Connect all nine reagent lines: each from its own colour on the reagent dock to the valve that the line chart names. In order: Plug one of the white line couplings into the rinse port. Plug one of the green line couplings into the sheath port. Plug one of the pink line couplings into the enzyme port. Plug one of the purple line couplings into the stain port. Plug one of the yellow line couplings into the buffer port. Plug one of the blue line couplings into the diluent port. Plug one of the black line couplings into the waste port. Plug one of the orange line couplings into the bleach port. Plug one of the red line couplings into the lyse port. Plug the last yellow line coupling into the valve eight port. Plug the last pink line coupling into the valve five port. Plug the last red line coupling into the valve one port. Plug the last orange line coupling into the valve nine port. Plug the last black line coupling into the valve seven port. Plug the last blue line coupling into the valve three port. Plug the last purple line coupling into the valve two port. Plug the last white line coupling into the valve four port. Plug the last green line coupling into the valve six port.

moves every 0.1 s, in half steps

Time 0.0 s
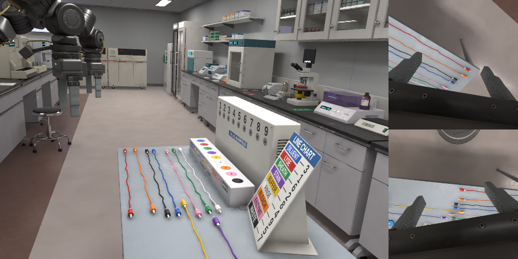C515 R420543444500600500445500583110e415457377 L399551564500600500445500583110e337480549

hold
R500496500 L500496500
R500484500e500484500 L500484500e500484500
R500468500e500466500 L500468500e500466500
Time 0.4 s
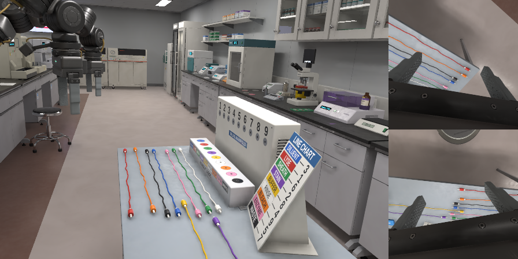C515 R421541444500600500445500583110e414456377 L399550565500600500445500583110e337478549

R498456499e500456500 L499454497e500456500
R499446497e497456497 L499446497e501454496
R500446500e495456496 L500446500e502454494
R500456500e498458499 L500456500e501458498
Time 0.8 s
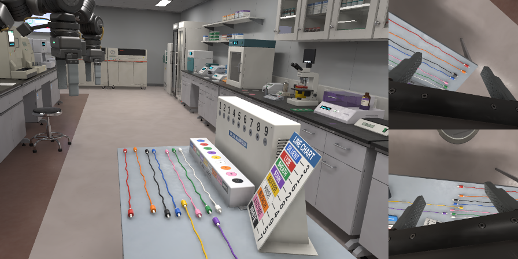C515 R420529444500600500445500583110e414447377 L399538564500600500445500583110e337469548

R500462500e502460501 L500462500e499460502
R500462500e502458501 L499462502e499460502
R500458500e500458500 L499458502e500458500
R500460500e500458500 L500460500e500460500
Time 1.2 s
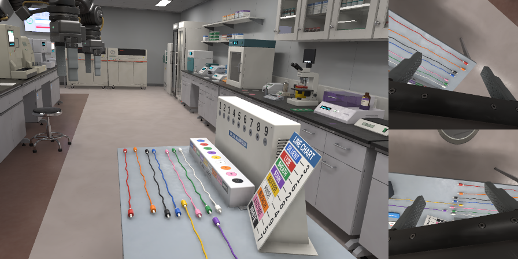C515 R420521444500600500445500583110e414438377 L399529565500600500445500583110e337460548

R500464500e502460501 L501464498e499460502
R500472500e507462504 L500472500e498464508
R500486500 L500486500
L500498500
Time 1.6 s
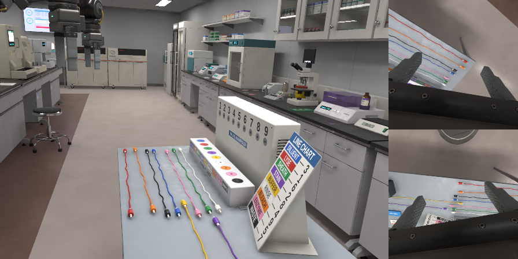C515 R420516444500600500445500583110e415431377 L399525564500600500445500583110e337453549

hold
hold
hold
R503506499500504500460
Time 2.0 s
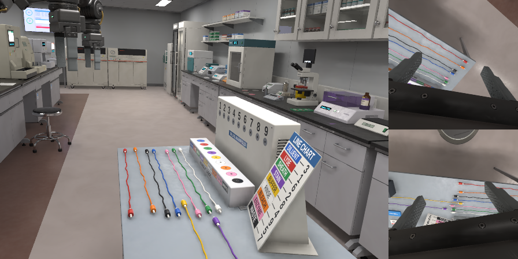C515 R420516444500600500445500583110e415431377 L399525564500600500445500583110e337453549

R508516501499510497460e520508509
R518530504499516497460e539516517
R525542506499524496460e549524524
R530554506497530495460e559534532
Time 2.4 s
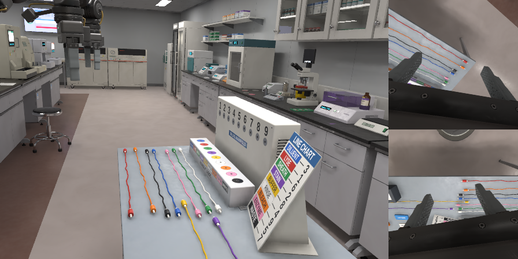C515 R424523445502600499457502590071e422434381 L399525564500600500445500583110e337453549

R532560504498534493460e564542536
R532562504498536493468e553538536
R532562504498536493500
R530560504498536493500
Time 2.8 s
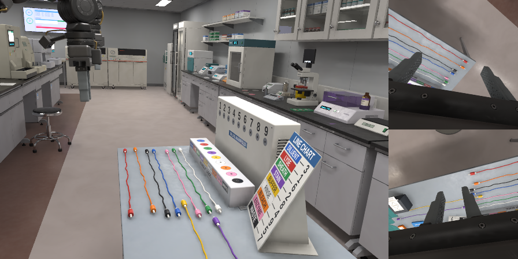C515 R432537446506600496483505598032e433442388 L399524564500600500445500583110e337453549

R528560503498536493500
R529562501496536492500
R531562502496536492500
R531560502498536493500
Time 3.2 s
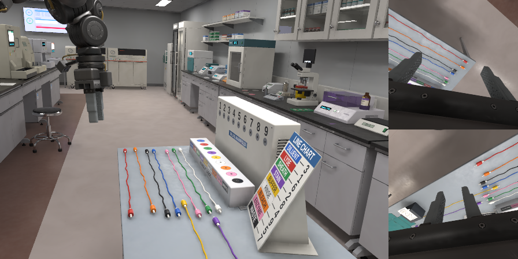C515 R438550447510599491510508599032e439449397 L399524564500600500445500583110e337453549

R529562501498536493500e524532537
R527562500498536493500
R525560500499536491500e533548534
R525560500499536491500e541560528
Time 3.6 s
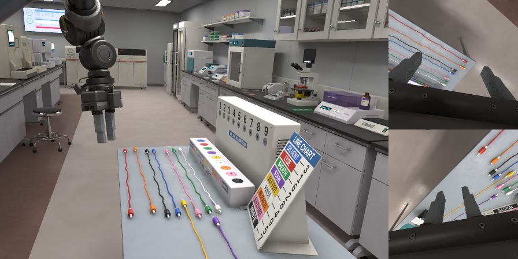C515 R444564447512598486537508592032e445457405 L399524564500600500445500583110e337453549

R525562500498536493500
R525562500498536493500
R523560499498536493500e527558526
R520560498498536493500e533570521
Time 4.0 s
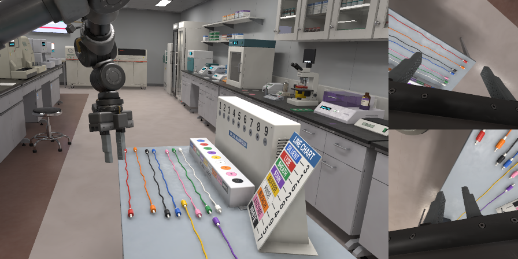C515 R449577447512598481561508579032e452470411 L399525564500600500445500583110e337453549

R519560500498536493500
R521560501498536493500
R519560500498536493500
R517560499498536493500
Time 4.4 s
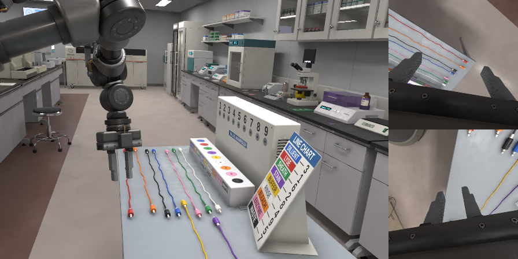C515 R453590447511597476580505559032e457483416 L399524564500600500445500583110e337453549

R517560499498536493500
R516560501498534493500
R516560501498534493500
R514556502498532493500
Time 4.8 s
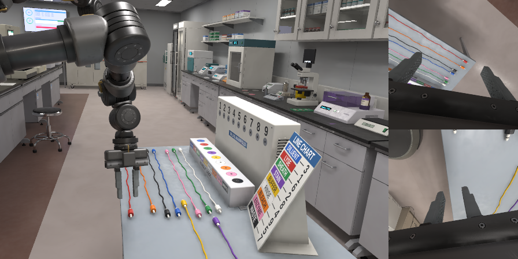C515 R457603447509596472593502536032e459495420 L399524564500600500445500583110e337453549

R510546501497528495500
R506532500499520496500
R504518499499512497500
R502508501
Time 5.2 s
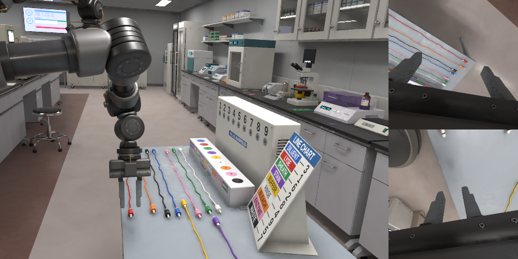C515 R458609447507595469597500523032e460502423 L399524564500600500445500583110e337453549

hold
hold
hold
B503500500
B510500500
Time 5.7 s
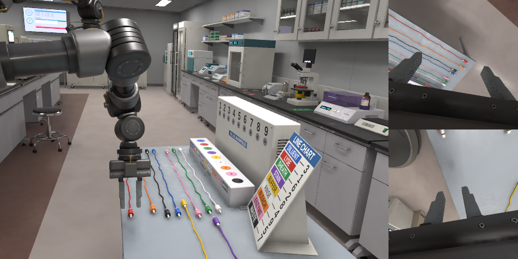C515 R459609447507595470597500524032e460503423 L399524564500600500445500583110e337453549

B521500500
B533500501
B543500501
B551500501
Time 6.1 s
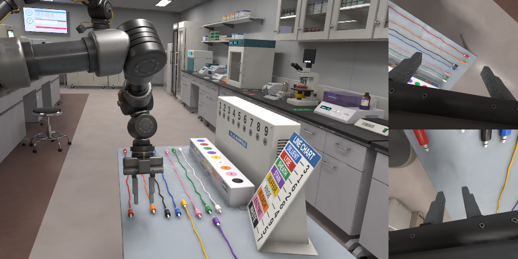C515 R469609454507595470597500524032e471503431 L409524572500600500445500583110e348453557

B558500501
B562500501
B563500501
B562500501
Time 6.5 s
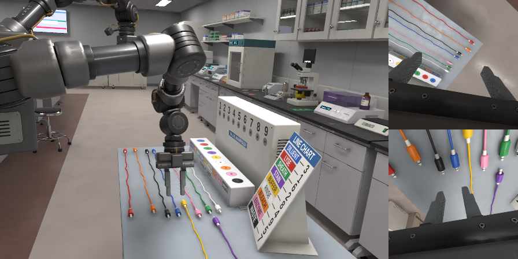C515 R491610470507595470597500524032e493503446 L431524587500600500444500583110e370453571

B561500501
B557500500
B549500500
R497498497 B542500500
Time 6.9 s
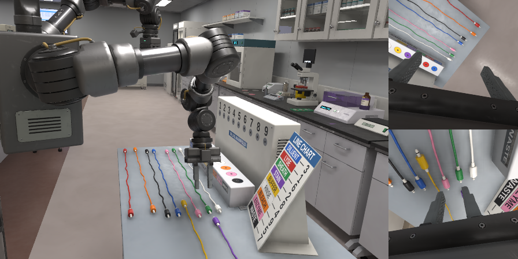C515 R512610484507595469597501524032e513503460 L452525601500600500444500583110e390453585

B532500501
B521500501
B509500500
hold
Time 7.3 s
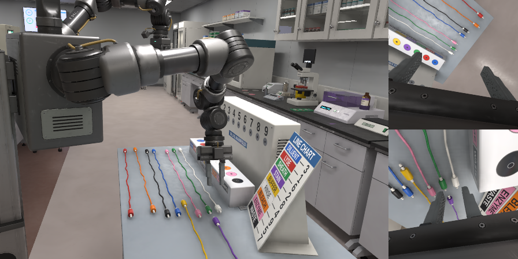C515 R521610490507595469597501524032e522503466 L461525607500600500444500583110e398453591

hold
hold
hold
hold
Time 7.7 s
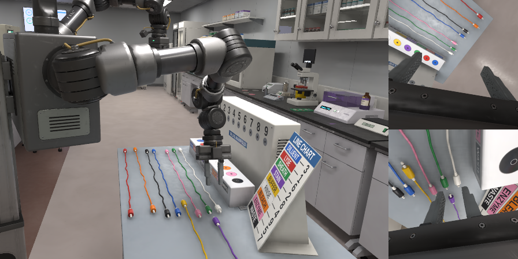C515 R520609489507595470597500524032e521503465 L459524606500600500444500583110e398453591

R505516497
R508530490
R512550483e512552489
R515566480e516566482
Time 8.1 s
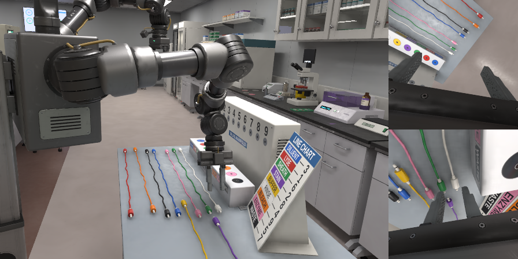C515 R522616488507595469597500524032e523508464 L459524606500600500444500583110e398453591

R513566481
R509554486
R506536489
R500520494e505526491
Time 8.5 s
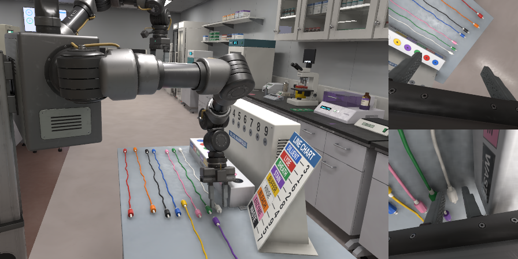C515 R524628484507595469597501524032e524519463 L460525606500600500444500583110e398453591

R499506497
hold
hold
R500502500500500500468
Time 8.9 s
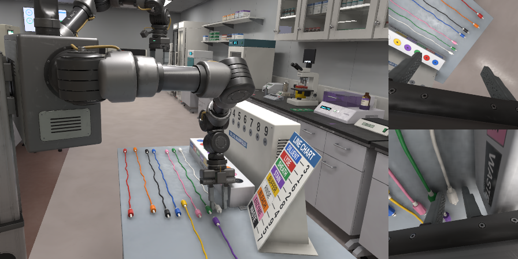C515 R524628484507595470597500524032e525520461 L460524606500600500444500583110e398453590

hold
hold
R500498500
hold
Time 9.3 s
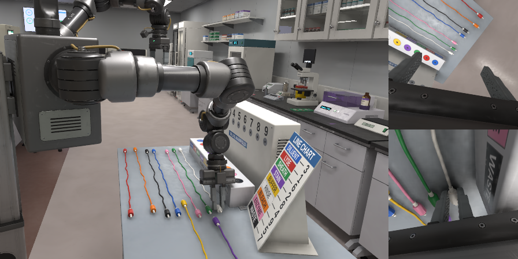C515 R524629484507595470597500524015e524521461 L460524606500600500444500583110e398453590

hold
hold
hold
R499490502
R498480506
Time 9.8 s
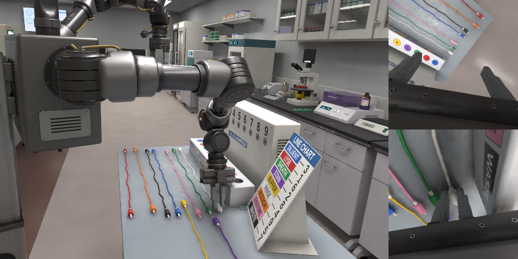C515 R524627484507595470597500524015e525520461 L460524606500600500444500583110e398453590

R496464511503500499500
R493454516507502498500
R491450522511506497500
R489452528518510495500
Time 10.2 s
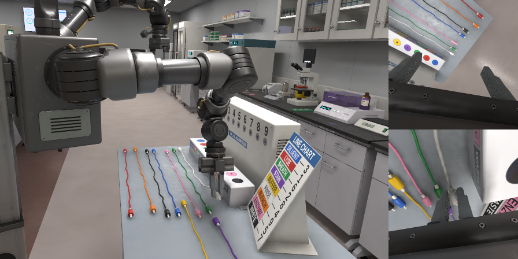C515 R522618488508597476598497521015e525513460 L460524606500600500444500583110e398453590

R487458534525512494500
R484464537530514493500
R482468536532516493500
R483468539534518492500
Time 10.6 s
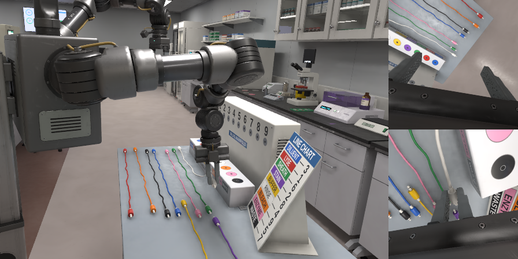C515 R519610496512599496599488509015e528508452 L460524606500600500444500583110e398453590

R483468539534516492500
R483468539534516492500
R484468537534516492500
R484466537532516492500
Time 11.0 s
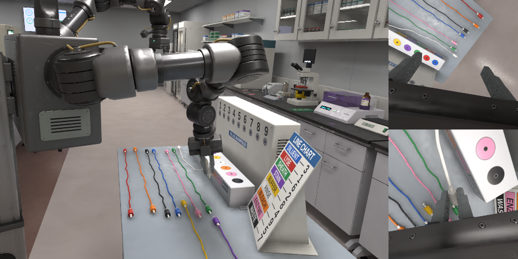C515 R515603504519596519598482493015e529506446 L460524606500600500444500583110e398453590

R486466537532516492500e502490494
R488468538532516492500e500492500
R491472539532516492500
R498476539535516490500
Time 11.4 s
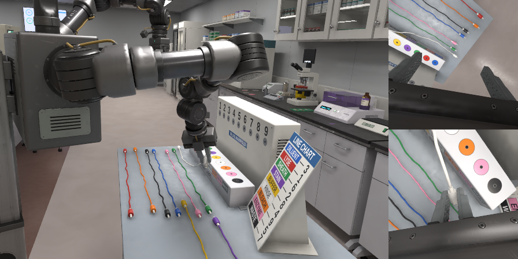C515 R513596512529588538595479476015e529505446 L459525606500600500444500583110e398453591

R507482542535516490500
R514488542534516492500
R518490542532516492500
R520490542532516492500
